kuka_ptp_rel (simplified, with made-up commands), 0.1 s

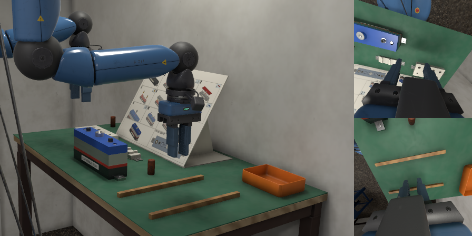R joints 12 -7 103 0 -96 -102, 387 -281 111, 0 0 -100, 100 0 0, 23. L joints -8 -14 121 0 -107 -168, 341 177 175, 0 -1 -100, -7 100 -1, 60. Torso joints 796. Base. Camera -248 -1121 415, 59 78 -21, 81 -59 4

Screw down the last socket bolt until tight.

L: PTP_REL {A1 0.25, A2 -0.07, A3 0.05, A4 0.20, A5 0.12, A6 -0.20}
